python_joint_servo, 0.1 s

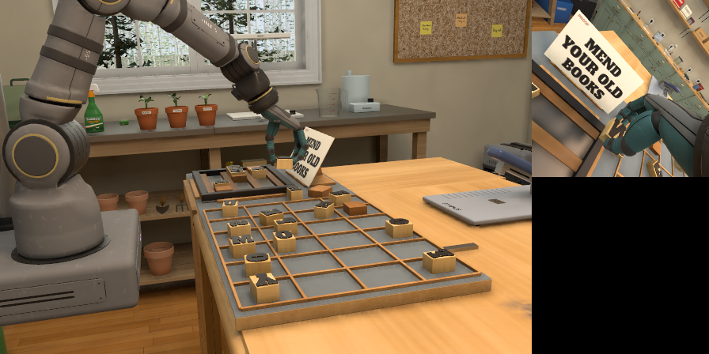R joints 9 15 40 108 -41 39 58, 481 175 95, -11 1 -99, 99 -5 -11, 29, tips 12 18 105, 17 60 105, 3 61 105. Torso joints 533. Base. Camera 224 -803 297, 21 95 -23, 97 -23 -4
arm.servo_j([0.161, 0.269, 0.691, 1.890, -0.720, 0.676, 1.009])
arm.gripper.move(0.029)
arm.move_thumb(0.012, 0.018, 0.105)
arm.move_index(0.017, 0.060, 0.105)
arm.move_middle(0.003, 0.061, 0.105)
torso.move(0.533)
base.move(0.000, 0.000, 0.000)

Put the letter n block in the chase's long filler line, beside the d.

arm.servo_j([-0.036, 0.374, 0.690, 1.778, -0.818, 0.790, 1.174])
arm.gripper.move(0.015)
arm.move_thumb(0.013, 0.032, 0.102)
arm.move_index(0.017, 0.052, 0.103)
arm.move_middle(0.003, 0.055, 0.103)
